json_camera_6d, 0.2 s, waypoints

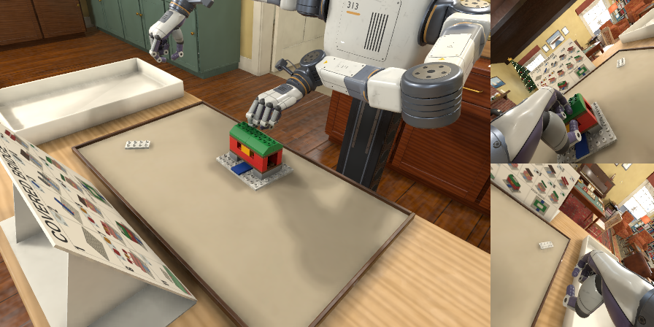R -224 -297 973, -3 81 59, -77 36 -53, 8, tips 17 30 107, 18 63 108, 6 44 74, -10 41 66, -22 39 59. L 33 -84 854, -36 88 32, 69 2 72, 5, tips 18 -32 106, 19 -60 105, 7 -44 74, -10 -40 66, -21 -39 59. Base. Camera 519, 3 -81 -59
{"right": {"position": [-0.224, -0.297, 0.973], "rotation": [0.641, 0.468, -0.608, -0.767, 0.358, -0.532], "gripper": 0.008, "thumb": [0.017, 0.030, 0.107], "index": [0.018, 0.063, 0.108], "middle": [0.006, 0.044, 0.074], "ring": [-0.010, 0.041, 0.066], "little": [-0.022, 0.039, 0.059]}, "left": {"position": [0.033, -0.084, 0.854], "rotation": [-0.626, -0.481, 0.614, 0.694, 0.016, 0.720], "gripper": 0.005, "thumb": [0.018, -0.032, 0.106], "index": [0.019, -0.060, 0.105], "middle": [0.007, -0.044, 0.074], "ring": [-0.010, -0.040, 0.066], "little": [-0.021, -0.039, 0.059]}, "base": [0.000, 0.000, 0.000]}

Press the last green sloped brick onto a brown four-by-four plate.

{"right": {"position": [-0.226, -0.295, 0.972], "rotation": [0.640, 0.468, -0.609, -0.768, 0.360, -0.530], "gripper": 0.008, "thumb": [0.017, 0.030, 0.108], "index": [0.017, 0.063, 0.108], "middle": [0.006, 0.043, 0.074], "ring": [-0.010, 0.041, 0.065], "little": [-0.021, 0.040, 0.059]}, "left": {"position": [0.032, -0.071, 0.859], "rotation": [-0.630, -0.471, 0.618, 0.704, -0.010, 0.710], "gripper": 0.005, "thumb": [0.018, -0.032, 0.106], "index": [0.017, -0.062, 0.110], "middle": [0.006, -0.044, 0.075], "ring": [-0.010, -0.040, 0.065], "little": [-0.021, -0.039, 0.060]}, "base": [0.000, 0.000, 0.000]}
